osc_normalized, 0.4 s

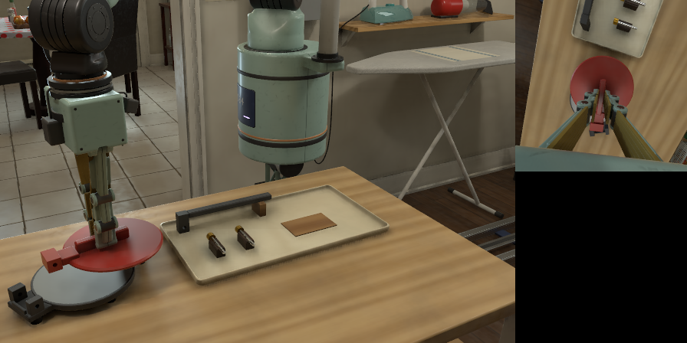R 700 633 101, -1 -1 -100, -17 99 -1, 14. Camera 808 1423 538, -41 -82 -40, -89 45 0

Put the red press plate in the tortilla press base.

[0.249, 0.004, -0.045, 0.001, -0.003, 0.380, 1.00]
